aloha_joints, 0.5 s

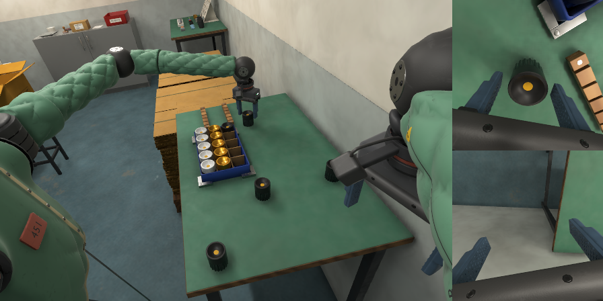R joints 112 67 -93 115 -75 102 -130, 654 -379 319, 0 0 -100, 0 100 0, 110. L joints 93 53 -100 87 92 -82 63, 869 408 57, 0 0 -100, -49 87 0, 68. Torso joints 576. Base. Camera 396 -490 638, 29 74 -61, 89 -44 -12
[1.626, 0.919, -1.754, 1.511, 1.607, -1.427, 1.102, 0.62, 1.963, 1.165, -1.624, 2.004, -1.304, 1.779, -2.278, 1.00, 0.576, 0.000, 0.000, 0.000]

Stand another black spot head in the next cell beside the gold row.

[1.627, 0.919, -1.752, 1.510, 1.608, -1.430, 1.097, 0.36, 1.963, 1.165, -1.624, 2.004, -1.304, 1.779, -2.278, 1.00, 0.576, 0.000, 0.000, 0.000]
